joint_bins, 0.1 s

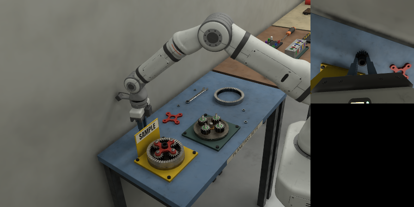R joints -3 53 77 0 50 -5, 708 38 44, -1 0 -100, 14 -99 0, 25. Torso joints 538. Base. Camera 143 881 814, 42 -73 -54, -89 -44 -11

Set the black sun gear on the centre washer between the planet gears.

128 124 128 128 132 128 44 128 128 128 128
